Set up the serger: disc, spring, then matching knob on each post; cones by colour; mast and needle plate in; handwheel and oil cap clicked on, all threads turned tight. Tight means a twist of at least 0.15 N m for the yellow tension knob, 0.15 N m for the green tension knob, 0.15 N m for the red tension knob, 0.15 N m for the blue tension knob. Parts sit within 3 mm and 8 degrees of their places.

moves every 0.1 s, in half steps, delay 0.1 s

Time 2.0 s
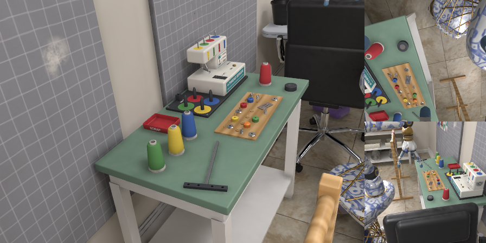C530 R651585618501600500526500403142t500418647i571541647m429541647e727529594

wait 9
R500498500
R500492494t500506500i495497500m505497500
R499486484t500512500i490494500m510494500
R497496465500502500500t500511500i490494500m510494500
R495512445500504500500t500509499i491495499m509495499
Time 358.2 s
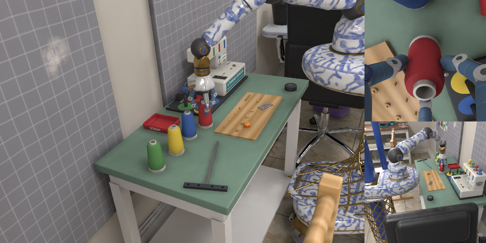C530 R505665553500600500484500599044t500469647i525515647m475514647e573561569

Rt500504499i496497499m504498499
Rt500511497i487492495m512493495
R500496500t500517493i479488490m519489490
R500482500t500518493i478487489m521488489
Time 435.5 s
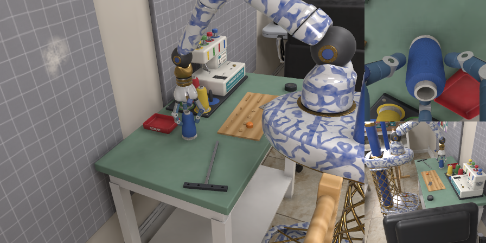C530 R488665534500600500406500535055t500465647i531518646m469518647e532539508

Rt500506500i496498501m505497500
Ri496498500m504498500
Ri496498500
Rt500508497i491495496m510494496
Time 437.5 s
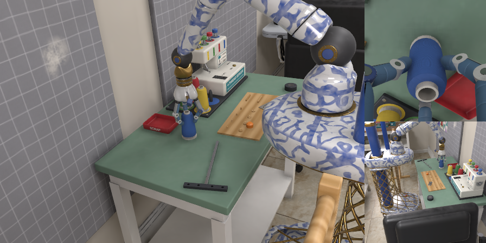C530 R488665534500600500406500535040t500473646i526515646m476514646e532539508

R503442506
R507430513t500517493m523488488
R512428527
R516432540
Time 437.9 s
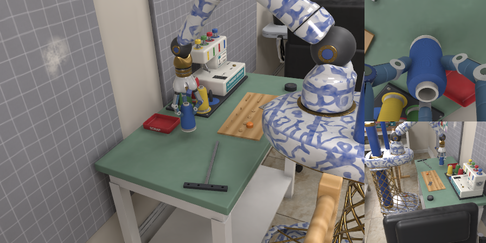C530 R488654535500600500406500535040t500473646i526515646m476514646e536532506

R520440550
R522446556
R525452562
R525456564
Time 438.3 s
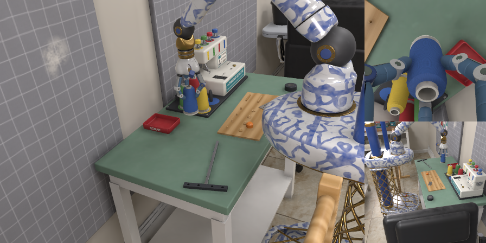C530 R492642544500600500406500535040t500473646i526515646m476514646e543527508

R526460566
R528464567
R527470570
R527474570
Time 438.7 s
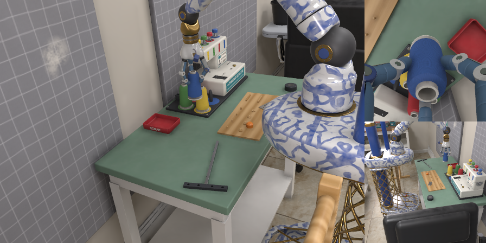C530 R498633558500600500406500535040t500473646i526515646m476514646e548526512

R529478572
R530480573
R529486575
R529494575
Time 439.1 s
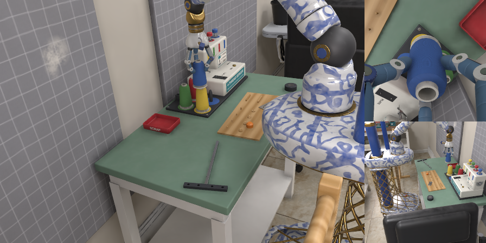C530 R505628575500600500406500535040t500473646i526515646m476514646e552530521

R530502573
R530510573
R528524567
R524540560
